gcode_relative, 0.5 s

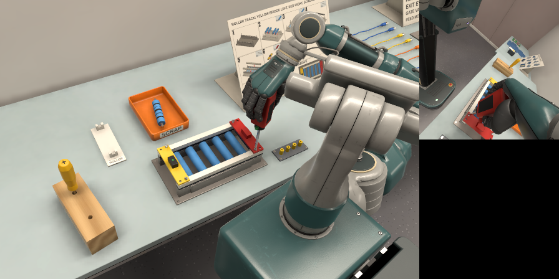R 356 -251 221, -3 -2 -100, 2 100 -2, 37, tips 9 24 123, 22 73 125, 5 79 125, -13 74 122, -27 74 110. Base. Camera -61 294 865, 50 -43 -75, -61 -79 6

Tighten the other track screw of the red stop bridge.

G91 G1 X1.3 Y-3.5 Z3.5 A0.7 B0.1 C20.9 S21.1
M100 (thumb) 1.9 -0.7 1.3
M100 (index) -0.3 -2.0 -0.3
M100 (ring) 0.5 -1.0 -0.6
